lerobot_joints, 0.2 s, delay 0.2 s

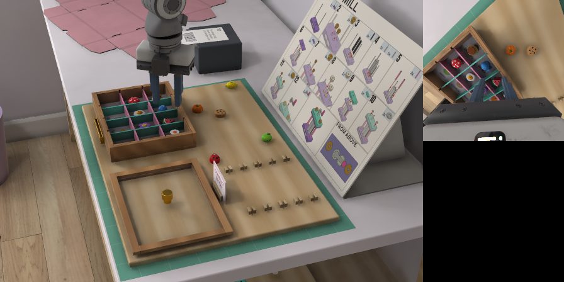R joints -14 38 101 0 42 -44, 587 128 73, -1 0 -100, 84 -54 -1, 37. Torso joints 488. Base. Camera 281 -1076 795, 26 79 -56, 95 -32 -1
{"j1.pos": -13.5, "j2.pos": 37.7, "j3.pos": 101.4, "j4.pos": 0.2, "j5.pos": 41.6, "j6.pos": -43.9, "grip.pos": 33, "t1.pos": 487.7, "forward.pos": 0.0, "left.pos": 0.0, "turn_left.pos": 0.0}

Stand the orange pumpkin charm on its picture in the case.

{"j1.pos": -14.1, "j2.pos": 45.9, "j3.pos": 85.8, "j4.pos": 0.3, "j5.pos": 48.8, "j6.pos": -6.5, "grip.pos": 33, "t1.pos": 487.8, "forward.pos": -0.1, "left.pos": 0.0, "turn_left.pos": 0.0}
